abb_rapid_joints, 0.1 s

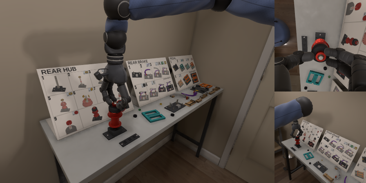R joints 115 38 -119 96 -76 16 168, 820 -285 144, 1 -3 -100, 92 -40 2, 26, tips 0 -27 158, 15 19 159, -15 26 161. Torso joints 675. Base. Camera 548 162 421, 34 -86 -38, -92 -39 7
MoveAbsJ [114.6,38.1,-118.8,96.0,-76.0,15.9,168.4], vmax, fine, tool0;
g_MoveTo 26.4;
Set_thumb [0.0,-26.6,158.3];
Set_index [15.2,18.7,158.6];
Set_middle [-15.2,25.8,161.0];
Set_torso [674.6];
Set_base [0.0,0.0,0.0];

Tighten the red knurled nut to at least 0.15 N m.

MoveAbsJ [114.6,38.2,-118.8,96.0,-75.9,15.9,168.2], vmax, fine, tool0;
g_MoveTo 37.2;
Set_thumb [0.0,-29.6,157.9];
Set_index [15.2,31.6,159.8];
Set_middle [-15.2,28.0,160.2];
